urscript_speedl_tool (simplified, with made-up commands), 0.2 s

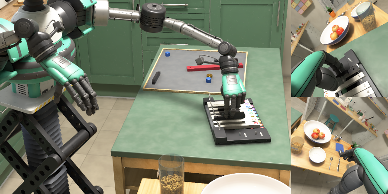R -207 576 1097, 1 100 0, 89 -1 -45, 96, tips 15 -12 123, 21 106 124, 4 106 125, -13 107 122, -28 104 102. L 254 840 1480, 1 100 -4, -5 4 100, 6, tips 15 -35 124, 24 -56 126, 7 -56 125, -10 -43 56, -22 -42 51. Base. Camera 915, -2 46 89, 100 4 0

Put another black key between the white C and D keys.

right: speedl(in_tool([0.000, 0.000, 0.000, 0.00, 0.00, 0.00]), a=5)
right: rq_move(0)
right: set_thumb([0.000, 0.000, 0.000])
right: set_index([0.000, 0.000, 0.000])
right: set_middle([0.000, 0.000, 0.000])
right: set_ring([0.000, 0.000, 0.000])
right: set_little([0.000, 0.000, 0.000])
left: speedl(in_tool([0.000, -0.003, 0.007, -0.02, 0.01, 0.02]), a=5)
left: rq_move(255)
left: set_thumb([0.000, 0.000, 0.000])
left: set_index([0.000, 0.000, 0.000])
left: set_middle([0.000, 0.000, 0.000])
left: set_ring([0.000, 0.000, 0.000])
left: set_little([0.000, 0.000, 0.000])
set_base([0.000, 0.000, 0.00])
